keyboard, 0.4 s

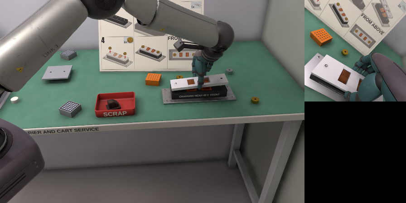R 139 506 809, -4 100 2, -4 -2 100, 51, tips 15 12 124, 21 77 125, 4 78 125, -13 78 122, -28 90 109. Base. Camera 572, -2 59 81, 100 4 0

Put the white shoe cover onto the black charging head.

> d1 f10 x15
